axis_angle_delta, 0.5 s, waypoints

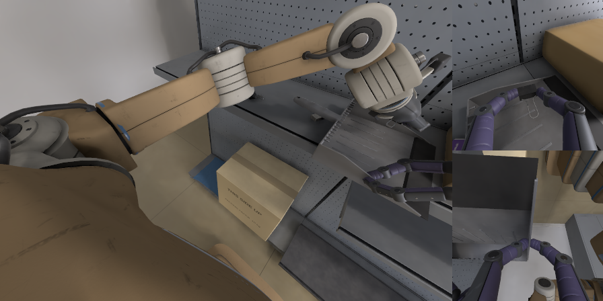R 405 -56 997, 2 71 -71, -100 2 0, 0, tips 0 -5 146, 0 10 146. L 595 -50 1031, 75 -36 -55, -44 -90 -1, 28, tips 0 23 146, 0 -22 146. Camera 91 49 1273, 49 43 -75, 65 -76 0

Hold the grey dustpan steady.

right position: 0.0 0.0 0.0; rotation: -0.22 -0.14 -0.96 0.5; thumb: 0.0 0.8 -0.4; index: 0.0 -1.1 -0.5
left position: -0.6 -1.5 -4.5; rotation: -0.04 0.03 -1.00 8.7; gripper: 1.4; thumb: 0.0 -0.8 -0.2; index: 0.0 1.3 -0.4
